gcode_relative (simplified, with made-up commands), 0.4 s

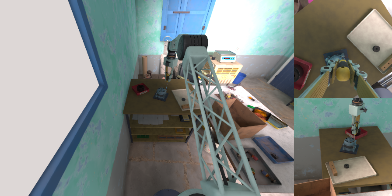R 1086 -13 232, -1 -1 -100, -69 -72 1, 30. Base. Camera 64 211 837, 75 1 -66, 1 -100 0

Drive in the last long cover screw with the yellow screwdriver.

G91 G1 X-0.6 Y-0.3 Z-3.3 A0.4 B-0.2 C3.4 S0.0
